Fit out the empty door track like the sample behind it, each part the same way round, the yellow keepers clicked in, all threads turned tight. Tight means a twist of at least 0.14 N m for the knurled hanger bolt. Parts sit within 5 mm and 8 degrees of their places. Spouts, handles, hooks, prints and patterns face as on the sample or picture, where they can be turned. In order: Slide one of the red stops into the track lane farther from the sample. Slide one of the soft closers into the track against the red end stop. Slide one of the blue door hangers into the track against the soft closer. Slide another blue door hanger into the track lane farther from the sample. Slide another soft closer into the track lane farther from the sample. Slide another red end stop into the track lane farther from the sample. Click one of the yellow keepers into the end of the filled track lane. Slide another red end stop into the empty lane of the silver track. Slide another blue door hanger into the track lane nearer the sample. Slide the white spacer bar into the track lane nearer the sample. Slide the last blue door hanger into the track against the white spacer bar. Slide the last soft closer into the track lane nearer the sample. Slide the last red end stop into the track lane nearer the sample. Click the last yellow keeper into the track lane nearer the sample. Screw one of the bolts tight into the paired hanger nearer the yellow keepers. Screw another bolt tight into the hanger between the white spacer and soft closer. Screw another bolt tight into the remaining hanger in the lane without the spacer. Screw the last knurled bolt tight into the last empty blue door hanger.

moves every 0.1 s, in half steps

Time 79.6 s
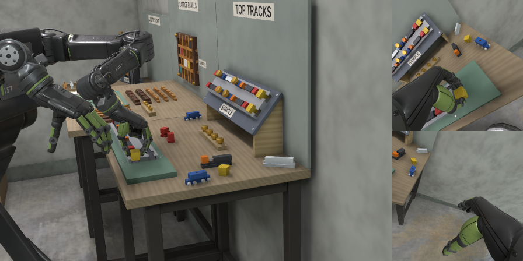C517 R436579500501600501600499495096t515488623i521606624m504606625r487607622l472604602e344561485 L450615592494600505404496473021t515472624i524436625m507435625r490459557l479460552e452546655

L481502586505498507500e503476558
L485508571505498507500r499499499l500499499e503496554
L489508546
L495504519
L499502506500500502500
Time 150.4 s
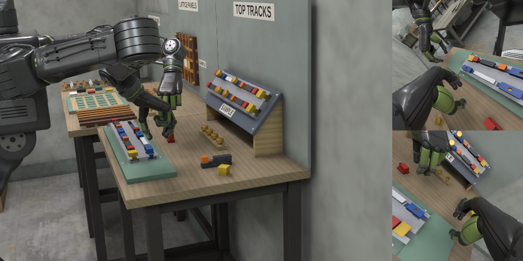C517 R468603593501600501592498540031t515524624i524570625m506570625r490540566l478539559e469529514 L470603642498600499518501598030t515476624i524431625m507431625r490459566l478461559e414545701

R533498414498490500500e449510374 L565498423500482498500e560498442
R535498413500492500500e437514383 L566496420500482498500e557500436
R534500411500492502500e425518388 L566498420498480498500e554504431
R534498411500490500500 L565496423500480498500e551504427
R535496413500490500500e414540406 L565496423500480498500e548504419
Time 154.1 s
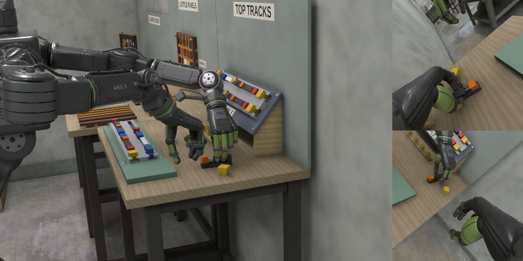C517 R489603541500600500582500558031t515524624i524570625m506570625r490540566l478539559e426545464 L509624598499600497478502598020t515471624i524436625m507437625r490459566l478461559e439561650

Lt500497500i500504500m500505500
Lt500499500i500505500m500501500
Lt500501500i500505500
Lt500496499i499501500m499503499
Lt501487496i499504498m499507497r500500498l501500499
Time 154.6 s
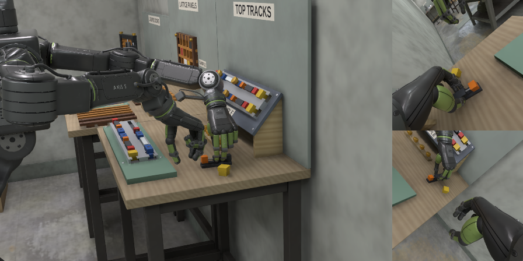C517 R489603541500600500582500557031t515524624i524570625m506570625r490540566l478539559e426545464 L509624598499600497478502598016t515471624i524441626m506440625r490459566l478461559e439561650

Lt502479493i498507497m499510496r500500497l501500497
Lt502478493i498509497m500510496
L496494501r500500497l501500497
L496482501500504500500i499510496r500500497
L492470499500510500500t501481493m499511495l500500498
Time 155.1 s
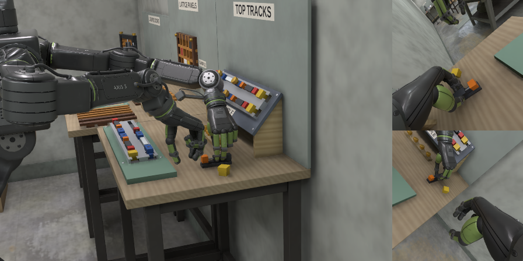C517 R489603542500600500582500558031t515524624i524570625m506570625r490540566l478539559e426545464 L509623598499600497479502598013t516468624i523440625m507440626r490460561l479461555e439560650

L479470497500522500500r500500497l500500498
L465478496500532500500
L444488493500536500500i498509497r500499497l500499498
L427494489500538500500
L421496488498538500500e494496539
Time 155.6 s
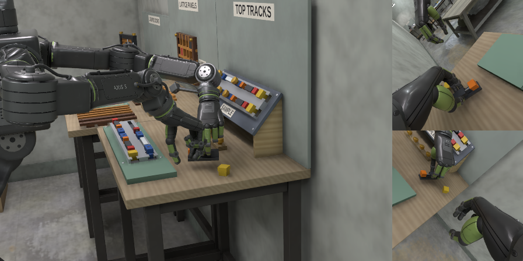C517 R489603541500600500582500557031t515524624i524570625m506570625r490540566l478539559e426545464 L498619596499600498508502600013t515468624i523440625m506441625r490459558l478460552e439558655

L419498489498538500500r500499499l500499499e497494531
L423498490500540500500
L429498489500540500500
L438498492500538502500r500499499l500499499
L444498495500538502500
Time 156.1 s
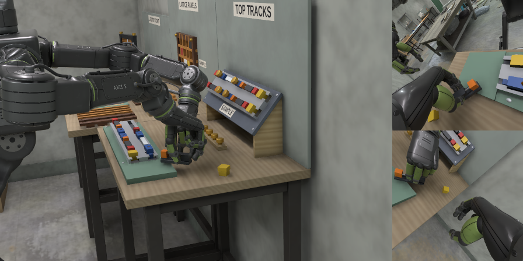C517 R489603541500600500582500557031t515524624i524570625m506570625r490540566l478539559e426545464 L479618593498600498544503590013t515468624i523440625m506441625r490458557l478459551e437558661

L453498497500538502500
L457498499500538500500e506494485
L464496500500538500500e505500481
L470496503500538500500e502516477
L476498504500538502500
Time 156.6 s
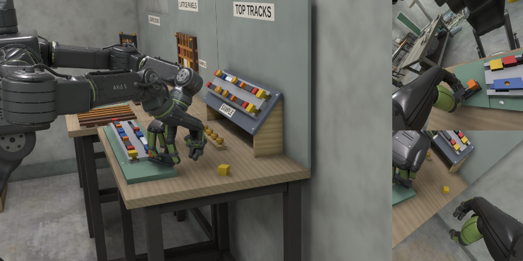C517 R489603541500600500582500558031t515524624i524570625m506570625r490540566l478539559e426545464 L468618592498600498574503568013t515468624i523440625m506441625r490457556l478458551e438559659

L483500505500538502500
L488502502500534500500
L492504501500526500500
L494506501500516500500
L496504503
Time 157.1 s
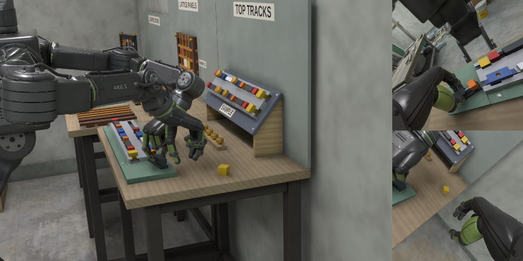C517 R489603541500600500582500557031t515524624i524570625m506570625r490540566l478539559e426545464 L466620593496600499589504545013t515468624i523440625m506441625r490457556l478458551e439560652

L498502502
hold
hold
hold
L495498507500504500500
L492498511500508500500
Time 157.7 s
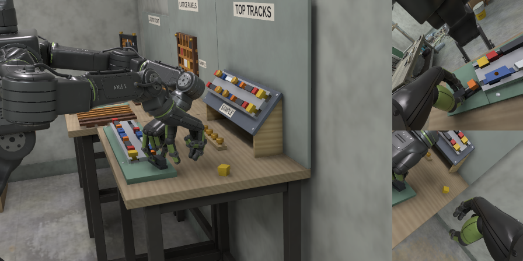C517 R489603541500600500582500558031t515524624i524570625m506570625r490540566l478539559e426545464 L465620594496600499590504543013t515468624i523440625m506441625r490457556l478458551e439561652

L496498511
L501498508
L505498505
L502498502500502498500
L496498503500508500500
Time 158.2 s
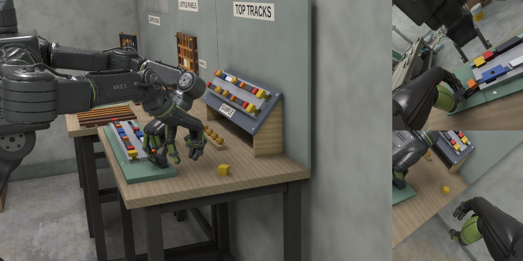C517 R489603541500600500582500558031t515524624i524570625m506570625r490540566l478539559e426545464 L466620595497600499591504540013t516468624i523440625m506441625r490457556l478458551e439561652

L490498504500514500500
L485498505502520500500
L481498507502522500500t499481494
L481498517500516500500e500494510
L483498531e499494529
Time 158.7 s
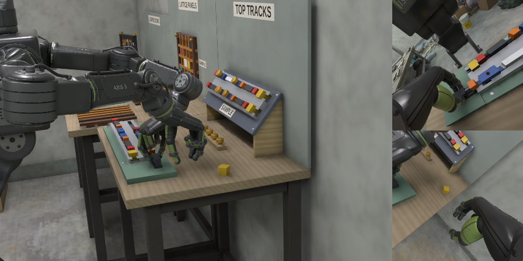C517 R489603541500600500582500557031t515524624i524570625m506570625r490540566l478539559e426545464 L462620597496600500597504526013t515468624i523440625m506441625r490457556l478458551e439560652

L483498543500502500500e495494541
L482498553
L480498566
L477498571
L479498560
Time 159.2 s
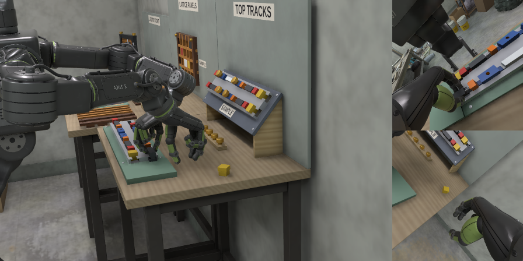C517 R489603542500600500582500558031t515524624i524570625m506570625r490540566l478539559e426545464 L457620614496600500597504525013t515468624i523440625m506441625r490457556l478458551e435559668

L485498543
L491498522
L497500507500500500500t501485495i499506498m499508496
Lt500495499i500502499m500503499
Lt500501500i500499500m500499500
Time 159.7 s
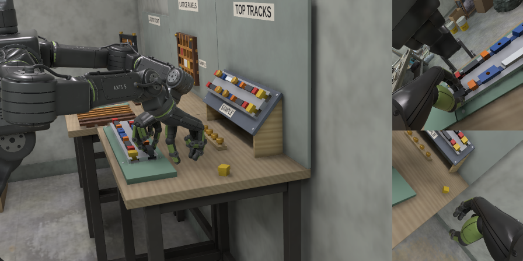C517 R489603541500600500582500557031t515524624i524570625m506570625r490540566l478539559e426545464 L456620618496600500597504525014t515469624i523440625m506440625r490457556l478458551e433559673

Lt500503500i500497500m500497500
Lt500505500i500495500m500495500
Lt500507500i500493500m500491500r500500503l501502504
Lt500504500i500495500m500494500r500501504l500501503
Lt500501500r500502507l501502506
